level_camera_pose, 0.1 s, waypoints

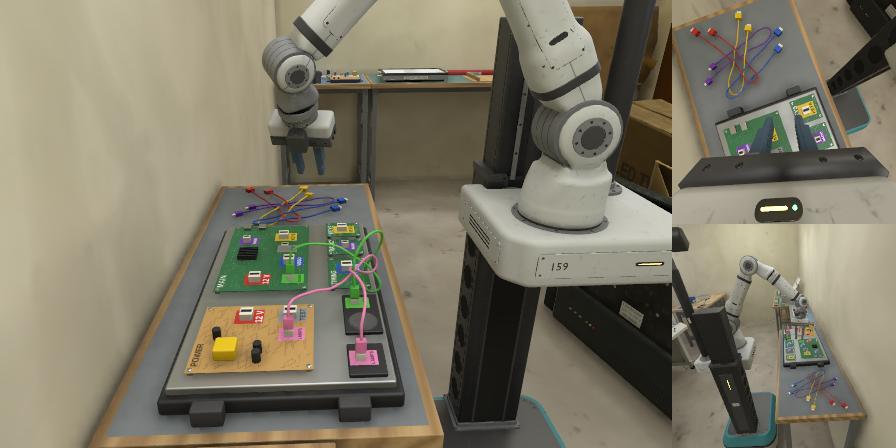R -50 284 907, 11 89 44, 97 -1 -22, 30. Base. Camera 468, 0 41 91, 100 1 0
R487571477511589544597499478030 B500500500

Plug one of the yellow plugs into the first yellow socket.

R485576492520583551594499465030
